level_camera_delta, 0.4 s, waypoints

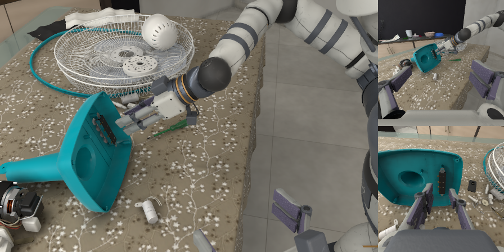R -138 521 648, -82 56 9, 10 -1 100, 36. L 67 417 301, -47 14 87, 88 4 47, 120. Camera 658, 0 64 77, 100 0 0

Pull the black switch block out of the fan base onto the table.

R447537509502501503501 L500500500
